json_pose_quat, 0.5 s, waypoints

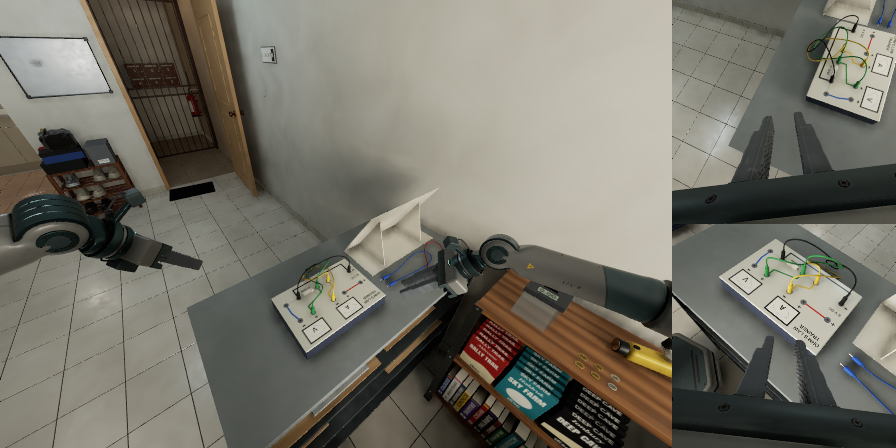R 574 -259 209, 28 61 -74, 91 -41 0, 28. L 597 302 349, 50 -27 -82, -48 -88 0, 28. Base. Camera 142 -10 767, 81 -8 -59, -10 -99 0
{"right": {"position": [0.574, -0.259, 0.209], "rotation": [0.195, -0.785, -0.506, -0.301], "gripper": 0.028}, "left": {"position": [0.597, 0.302, 0.349], "rotation": [0.074, 0.925, -0.234, 0.290], "gripper": 0.028}, "base": [0.000, 0.000, 0.000]}

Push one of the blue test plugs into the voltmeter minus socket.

{"right": {"position": [0.574, -0.260, 0.209]}, "left": {"position": [0.597, 0.301, 0.349]}, "base": [0.073, -0.119, 0.101]}
